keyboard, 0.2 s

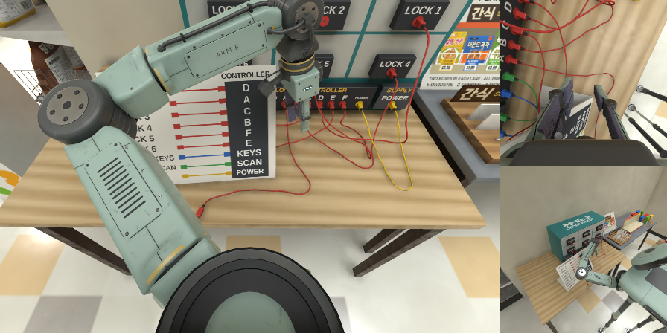R 124 388 436, 21 98 4, 31 -2 -95, 36. Base. Head 0 53. Camera 561, 0 80 60, 100 0 0

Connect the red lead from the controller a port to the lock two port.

> a24 f12 s30 e16
